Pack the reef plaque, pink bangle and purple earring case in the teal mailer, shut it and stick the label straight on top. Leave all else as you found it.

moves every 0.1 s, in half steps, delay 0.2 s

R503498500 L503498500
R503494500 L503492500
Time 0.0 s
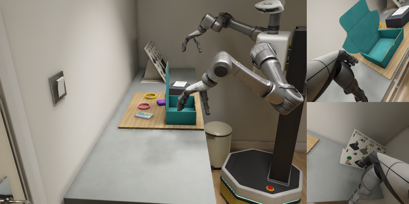C522 R563588707500600500413500549104t509490633i525612635m507613635r489613631e634544771 L541614508500600500587500451104t509510633i525388635m507387635r489387631e637604505

R503482500e497484497 L503480500e497484500
R504466502e499468498 L504464502e497468500
R504450502e499456498 L504450502e497456500
R504448502e497456497 L504448502e496454498
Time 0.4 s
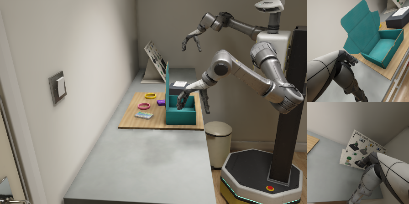C522 R563586707500600500413500549104t509490633i525612635m507613635r489613631e634543771 L541611508500600500587500451104t509510633i525388635m507387635r489387631e637603505

R503454500e497458497 L501452502e496456498
R503460500e497462497 L501458502e497460500
R503462500e496464498 L503462500e498464501
R504458502e496462498 L503458500e498460501
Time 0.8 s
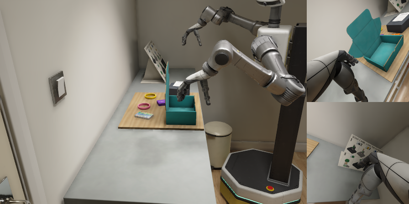C522 R563576707500600500413500549104t509490633i525612635m507613635r489613631e634534771 L541602508500600500587500451104t509510633i525388635m507387635r489387631e637593505

R504456502e496458498 L503456500e498456501
R504456502e497456497 L504454502e498456501
R503464500e496460498 L504462502e501460502
R503478500e496474498 L503476500e501472502
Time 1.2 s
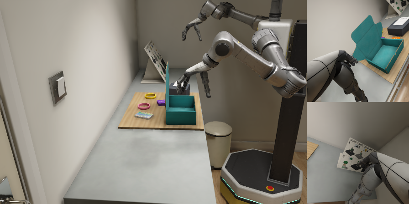C522 R563567707500600500413500549104t509490633i525612635m507613635r489613631e634525771 L541593508500600500587500451104t509510633i525388635m507387635r489387631e637585505

R503492500
hold
hold
hold
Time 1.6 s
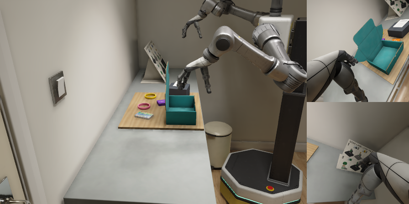C522 R563564707500600500413500549104t509490633i525612635m507613635r489613631e634520771 L541589508500600500587500451104t509510633i525388635m507387635r489387631e637579505

hold
B500502501
B498507502
B496515504
B494523506
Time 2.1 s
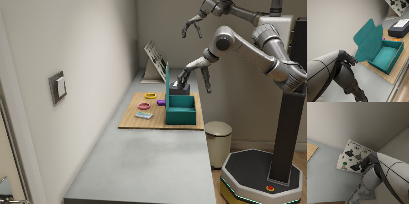C522 R563564706500600500413500549104t509490633i525612635m507613635r489613631e633520770 L541589507500600500587500451104t509510633i525388635m507387635r489387631e637579504

B493530509
B491537511
B489544513
B487550515
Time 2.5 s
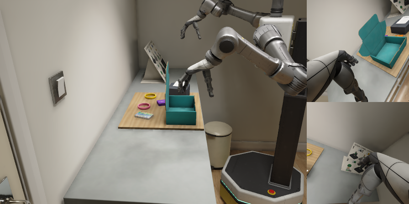C522 R559564694500600500412500547104t509490633i525612635m507613635r489613631e629519761 L541589494500600500588500453104t509510633i525388635m507387635r489387631e637579496

L503498500 B486554517
B485558518
B484561518
B483562518
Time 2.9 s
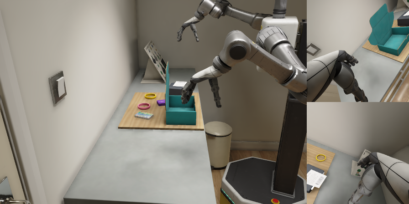C522 R550564663500600500409500542104t509490633i525612635m507613635r489613631e615519731 L542589463500600500591500458104t509510633i525388635m507387635r489387631e639579467

B483563519
B484562519
B484562519
B485559518
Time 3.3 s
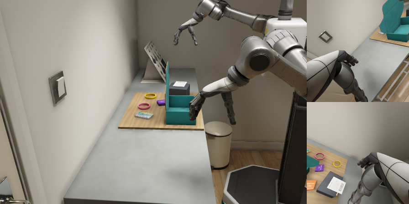C522 R544564633500600500408500538104t509490633i525612635m507613635r489613631e607519709 L545589433500600500592500462104t509510633i525388635m507387635r489387631e641579445

B486556517
B487551515
B488546514
B489540512
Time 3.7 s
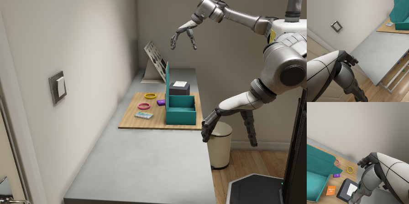C522 R538564601500600500406500533104t509490633i525612635m507613635r489613631e597520680 L550590401500600500594500467104t509510633i525388635m507387635r489387631e645579418

B491534510
B494526508
B496518506
B498510503
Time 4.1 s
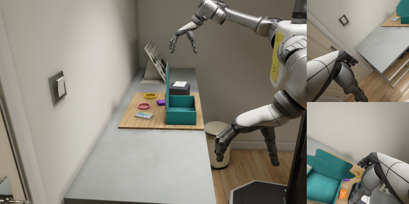C522 R535564580500600500405500530104t509490633i525612635m507613635r489613631e592520659 L554589381500600500595500470104t509510633i525388635m507387635r489387631e649579399

hold
hold
hold
hold
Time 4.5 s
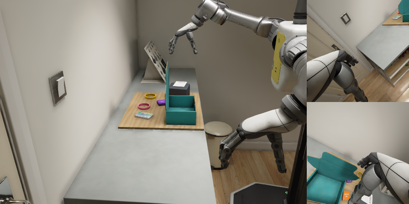C522 R535564576500600500404500530104t509490633i525612635m507613635r489613631e590520653 L555589377500600500596500471104t509510633i525388635m507387635r489387631e650579394

hold
hold
hold
hold
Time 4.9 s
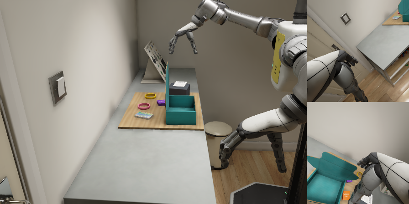C522 R535564575500600500404500529104t509490633i525612635m507613635r489613631e590520653 L555589376500600500596500471104t509510633i525388635m507387635r489387631e650579394

R488510532500482500500t500501500i500499500m500499500r500499500
R469522559500460500500t501504501i500495501m500495500r500495500
R454534587500444500500t501508500i500492500m500492500r500492500
R443542599498434501500t502510500i500491500m500490500r500490500
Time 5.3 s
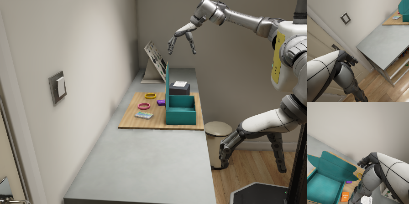C522 R533565579501600501402500521104t509491633i525611635m507612635r489612631e591521655 L555589376500600500596500471104t509510633i525388635m507387635r489387631e649579394

R431556588498430501500t502510500i500491500m500489500r500490500
R421570568498432501500t502510500i500490500m500489500r500489500
R414584535498442501500t502510500i500489500m500489500r500489500e486556496
R412592505498450501500t502511500i500489500m500490500r500489500
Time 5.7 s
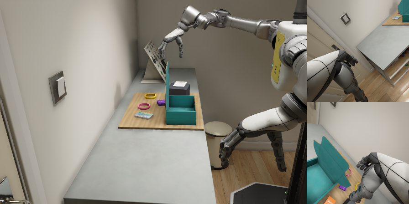C522 R517577598501600501405501469077t511504634i525597636m506597635r489598631e601536671 L555589377500600500596500471104t509510633i525388635m507387635r489387631e650579394

R413596482500458503500t502511500i500490500m500489500r500490500
R417596471498466504500t502511500i500490500m500489500r500490500
R419594464498468504500t502510501i500489500m500489500r500489500
R419594464500468503500t501509501i500495500m500495500r500495500
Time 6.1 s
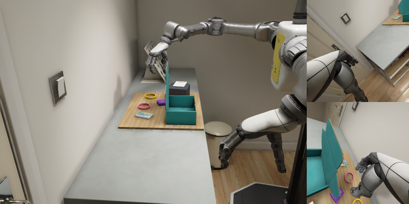C522 R501594597501600501418501443053t513516634i525585636m506585635r489586631e594544665 L554589376500600500596500471104t509510633i525388635m507387635r489387631e649579394

R418594462500470503500t500502500i500495500m500495500r500495500
R421592463500472503500t500503500i500496500m500496500r500496500
R437574470500476503500t500503499i500497499m500499499
R456554477500482503500t501508498i500496499m500499499
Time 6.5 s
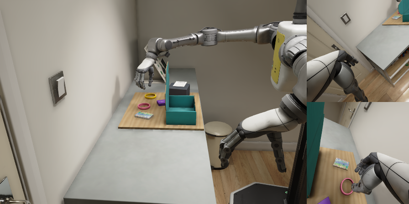C522 R481616588501600500434501425035t514525634i525576636m506576635r489576631e578560639 L554589377500600500596500471104t509510633i525388635m507387635r489387631e650579394

R480528489500490503500t500501500i500499500m500499500
Rt500503500i500498500
Rt500506499i500496499m500497500
R504498502501500502500t500498500i500501500m500500501
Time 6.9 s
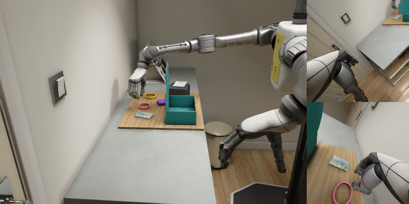C522 R475624585501600499441500419028t515529634i525573635m506574635r489574631e573563623 L554589376500600500596500471104t509510633i525388635m507387635r489387631e650579394

R503502500
R503522500t499495501m500501500
R504544502
R506556500
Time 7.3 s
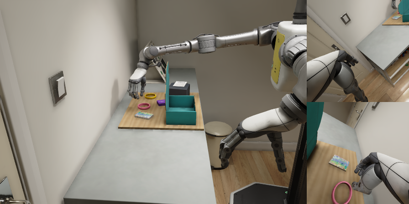C522 R475625585500600500441500419029t515528634i525573635m506574636r489574631e573563623 L555589377500600500596500471104t509510633i525388635m507387635r489387631e650579394

R506556500
R506550500
R504538502
R503524500e498502436
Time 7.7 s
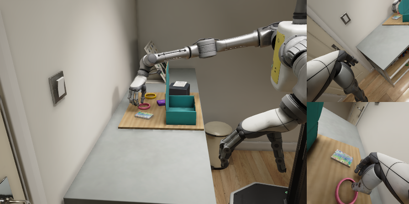C522 R475637585500600500441500419030t515527634i525574635m506574635r489574631e573569617 L555589377500600500596500471104t509510633i525388635m507387635r489387631e650579394

R510520499e497504442
R511514501e503504463
hold
hold
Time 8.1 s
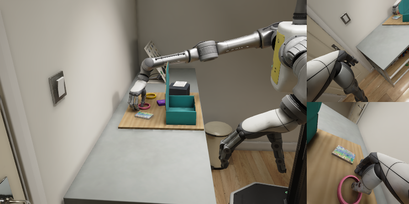C522 R475642585500600500441500419030t515528634i525574635m506574635r489574631e572570606 L555589376500600500596500471104t509510633i525388635m507387635r489387631e650579394

hold
R506502500t500500501m500499500r500498500
R506496500t501504500i500496500m500495500r500495500
Rr500495500e499504511
R505496503t501505500i500496500m500495500r500495500
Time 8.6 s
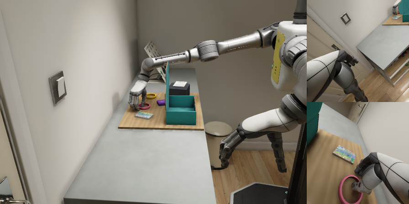C522 R475642585500600500441500419030t515528634i524574635m506574635r489574631e572570604 L555589377500600500596500471104t509510633i525388635m507387635r489387631e650579394

Rt501504500i500496500m500495500r500495500
Rt501504500i500496500m500495500r500495500
Rt501504500i500496500m500495500r500495500
Rt501504500i500496500m500495500r500495500
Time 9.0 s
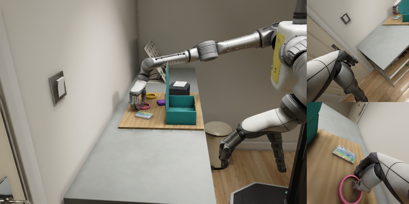C522 R475642585500600500441500419019t516533634i525568635m506566635r489566631e572570605 L555589377500600500596500471104t509510633i525388635m507387635r489387631e650579394

Rt501504500i500496500m500495500r500495500
Rt501504500i500496500m500495500r500495500
Rt501504500i500496500m500495500r500495500
Rt501504500i500496500m500495500r500496500
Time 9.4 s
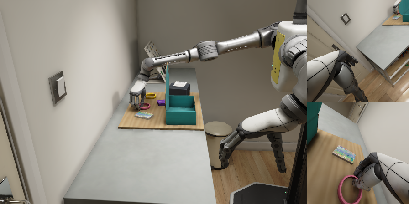C522 R475642585500600500441500419009t516537634i525564635m506561635r489561631e572570606 L555589376500600500596500471104t509510633i525388635m507387635r489387631e650579394

Rt501504500i500495500
R506494500t500499500i500495500m500500499
R503482500t500503499i500499500m500498499r500498500e505502525
R506472500t501509497i499498498m500497498r500496500e505502551
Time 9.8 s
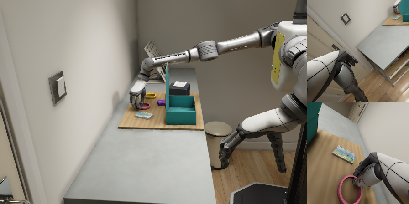C522 R475642585500600500441500419002t517540635i525559636m506557636r489556632e572570606 L555589376500600500596500471104t509510633i525388635m507387635r489387631e650579394

R510462502t502516495i499496497m500495498e505494561
R510452502t502516494i499494497e505484546
R508450501t501514495m499495498
R507458499t501513496i499493498m499494498
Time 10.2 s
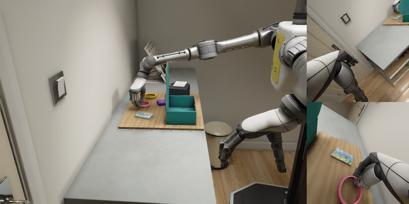C522 R475637585500600500441500419000t517541634i524558635m507557635r489552632e573570615 L554589377500600500596500471104t509510633i525388635m507387635r489387631e650579394

R506476500t501511496m499493497
Rt501511496
Rt501512496
Rt501512496
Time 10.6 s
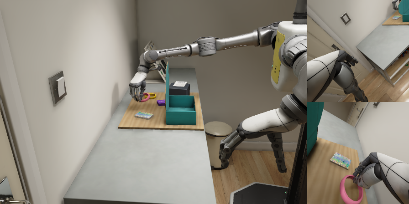C522 R475629585500600500441500419000t517543634i525558635m506556636r489552632e573567621 L555589376500600500596500471104t509510633i525388635m507387635r489387631e650579394

Rt500512496
Rt500512496
R507496502t500512496
R510494502t500512496
Rt500512496
Rt500512496
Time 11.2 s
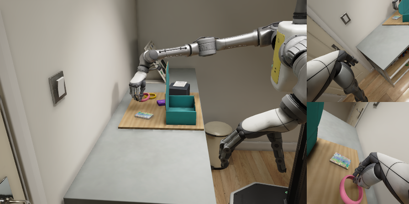C522 R475629585500600500441500419000t517543634i525558635m506556636r489552632e573567621 L555589376500600500596500471104t509510633i525388635m507387635r489387631e650579394

Rt500512496
Rt500512496
R507492505500504500500t500512496 L499498508t500498501i500502501m500502500r500502500
R515470524500518500500t500512496i498493497 L489494536500506500500t501495501i500506501m500506500r500506500
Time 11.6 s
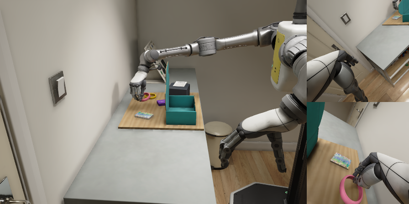C522 R476629585500600500441500419000t517543634i525558635m506556636r489552632e574567623 L555589377500600500596500471104t509510633i525388635m507387635r489387631e650579394

R526446549500534500500t500512496 L478492569500512500500t501492500i500508500m500509500r500509500
R539424570500550500500t500512496 L467486600500516500500t502490500i500508499m500510500r500510500
R546412579498558501500t500512496 L458486617501518502500t502490500m500510500r500510500
R548404580498562501500t500512495 L455488623501520502500t501496500i500505499m500505500r500505500
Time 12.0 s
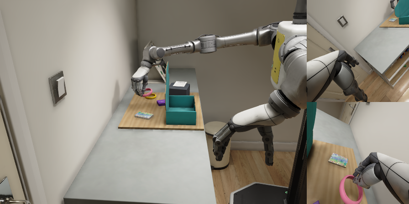C522 R480619593500600501425501434000t517543634i524558635m506556636r489552632e580564642 L550588389501600500593499464088t510501634i525398636m506397635r489396631e647579394

R545404577497564500500t499512495 L455490623503520500500t501495500i500505500m500505500r500505500
R545404577499564498500t499512496e542446564 L454490621503520500500t500498500i500502500m500501500
R548406577499564498500t499512496m500495497 L452488623503520500500t500492500i500503500m500502500r500503500
R558410574499568498500t499512496 L454488624501520502500t500498500m500502500
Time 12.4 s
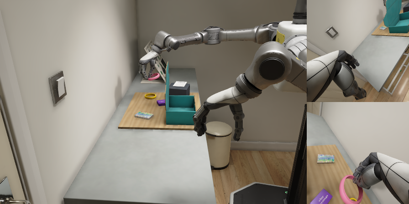C522 R488602608499600500405499469000t517543634i524558635m506556636r489552632e589557658 L541587411501600500588499453076t511495634i525403635m506403635r489403631e640578393

R571418568500570497500t499512495 L455486626501522502500t500495500i500504500
R588434551500572497500t499512496 L455486626503522503500t500502500i500501500
R604452532500572497500t499512496 L452486625504520502500e419436504
R617474508500568497500t499512496 L454488624504520502500e420420508
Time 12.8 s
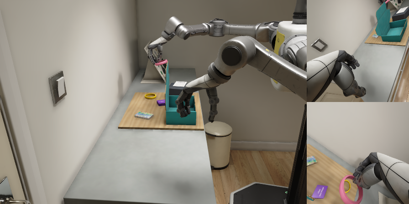C522 R501585622499600500401499517000t517543634i524558635m506556635r489552632e598547670 L531585437501600500580499440068t512490634i525406635m506405635r489405631e626571392

R620492489500564497500t499512496 L455488620503520500500
R599508471502550496500t499512496e492494494 L462488603501516502500
R571520457502536496500t498512496e477484480 L468490585503512503500
R556522449502530496500t498512496e470462468 L470492576504512502500
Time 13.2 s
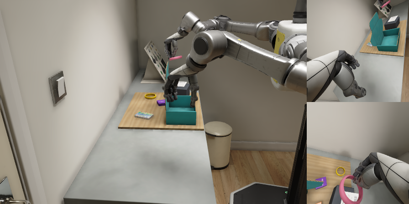C522 R524581623498600499420499560000t517543634i524558635m506556635r489552632e605543675 L522583463503600501570499429071t512492634i525406635m506405635r489405631e609554394

R540526445500522494500t498512496e466456463 L474492567504512502500e441472527
R521530442499514496500t498512496e462460456 L475492563503510503500e429548524
R510530438500508497500t498512496e458462451 L475494566503512503500e421582531
R508534435500506497500t498512496e457462444 L473498570503514500500e416576540
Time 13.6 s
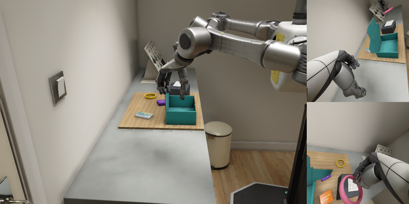C522 R534586613499600500433499574000t517543634i524558635m506556635r489552632e601537671 L516582478503600501564499423071t512492634i525406635m506405635r489405631e597540399

R502544419t498512496e447466426 L466506590503520500500
R496554400499502498500t498512496e435494408 L459516612501528502500
R492560389t498512496e430524400 L455530620501536502500
R490564387500502500500t497512496 L456546617503542500500
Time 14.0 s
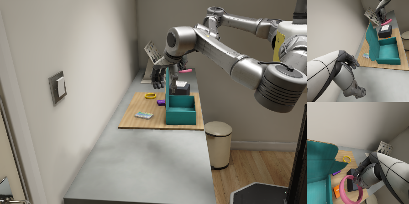C522 R534596594500600500436500577000t517543634i524558635m506556635r489552632e587529654 L508583498503600502551500414071t512492634i525406635m506405635r489405631e574559412

R491564392t497512496 L458558610503546500500
R495568399t497512496 L462566606503548500500
R497576426498500501500t497512496 L462570603503550500500
R500582457t497512495e482558455 L461572602503550500500
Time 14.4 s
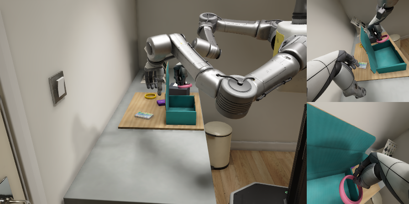C522 R532608573501600501437500578000t517543634i524558635m506556635r489552632e577536638 L499593519505600502525501403071t512492634i525406635m506405635r489405631e559568428

R501584483t497512495 L459574603501550502500
R503582497t497512496 L459574603501550502500
R503574503t497512496 L461572602500548500500
R504562502t497512496i499494498e501540492 L461568596500546500500
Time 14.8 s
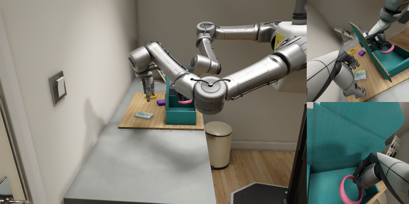C522 R531626565501600501437500578000t517543634i524558635m506555635r489552632e573548626 L491609540506600501488502401071t512492634i525406635m506405635r489405631e546577454

R504546502t497512496e501530492 L470556579500538500500
R504534499t496512496e502524496 L480542557501528502500
R504518499t496512495i499493497e500512497 L492522528501514502500
Rt496512495e500502500
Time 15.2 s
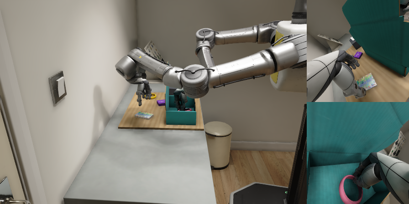C522 R531638565501600501437500578000t517543634i524558635m506556635r489552632e573557624 L483622559508600499458502409071t512492634i525406635m506405635r489405631e538574487

Rt496512495 L503498497500500503500
Rt496512496m500495498
Rt496512496
Rt496512496
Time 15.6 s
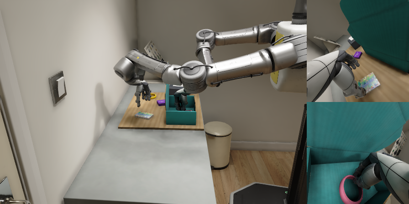C522 R531640565500600500437500578000t517542634i524557635m506555635r489552632e573558624 L482624561507600499454502411071t512492634i525406635m506405635r489405631e538573495

R501498504t496513496 L506498500
R500498503t496513496 L508496501
Rt496513496
Rt496512495
